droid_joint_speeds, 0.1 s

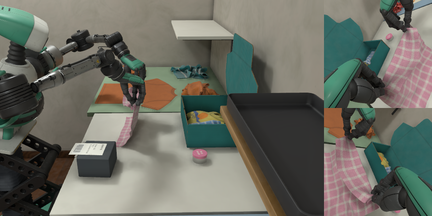R joints 136 52 -104 114 90 -55 27, 541 -89 986, 11 0 -99, 78 62 9, 0, tips 15 40 124, 22 51 126, 5 50 125, -12 47 122, -28 49 109. L joints 127 56 -94 115 88 -60 23, 540 105 985, 11 0 -99, -78 62 -8, 0, tips 14 -38 125, 21 -49 125, 5 -50 127, -12 -47 121, -28 -49 109. Torso joints 145. Base. Camera 597 -1155 1418, 4 92 -40, 100 -5 0

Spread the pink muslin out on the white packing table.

[-0.19, -0.20, -0.02, -0.39, 0.12, 0.07, -0.24, 1.00, 0.000, 0.000, 0.000, 0.000, 0.000, 0.000, 0.000, 0.000, 0.000, 0.000, 0.000, 0.000, 0.000, 0.000, 0.000, -0.05, -0.22, -0.20, -0.37, 0.05, 0.18, -0.16, 1.00, 0.000, 0.000, 0.000, 0.000, 0.000, 0.000, 0.000, 0.000, 0.000, 0.000, 0.000, 0.000, 0.000, 0.000, 0.000, 0.004, 0.000, 0.000, 0.00]
